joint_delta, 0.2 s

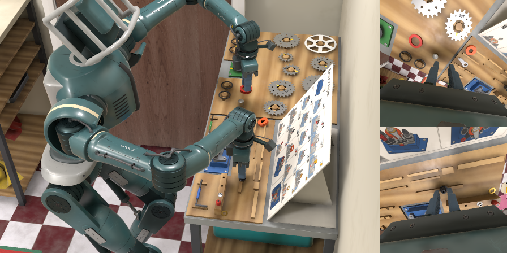R joints 94 27 -98 90 -87 83 -119, 490 -94 48, 1 0 -100, 3 -100 0, 19. L joints 109 50 -107 101 -78 86 68, 467 242 112, -1 -1 -100, 33 -94 0, 24. Torso joints 361. Base. Camera 630 -1411 1428, -16 73 -67, 98 17 -5

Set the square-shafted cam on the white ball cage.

R492500497500493493500500
